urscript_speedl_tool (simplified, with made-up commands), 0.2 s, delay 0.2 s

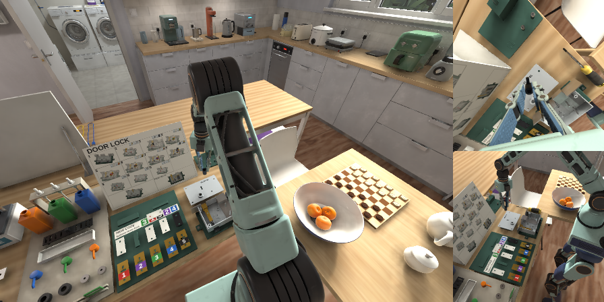R -105 648 575, -2 100 -10, 99 1 -10, 18. Base. Camera 771, 0 69 73, 100 0 0

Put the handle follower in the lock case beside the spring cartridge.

speedl(in_tool([-0.204, 0.046, 0.018, -0.05, 0.00, -0.67]), a=5)
rq_move(255)
set_base([0.000, 0.000, 0.00])
